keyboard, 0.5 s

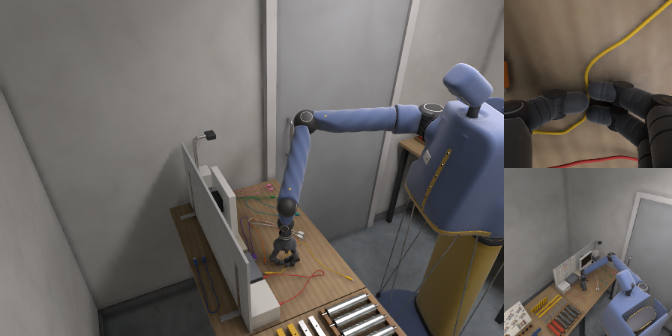R 119 1387 1209, 0 100 -2, 100 0 9, 0, tips 0 -11 159, 15 9 160, -15 8 160. Base. Camera 1389, -2 56 83, 100 3 0

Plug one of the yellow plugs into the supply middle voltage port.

> thumb 0 4 -3 index 0 -4 -2 middle 0 -5 -3
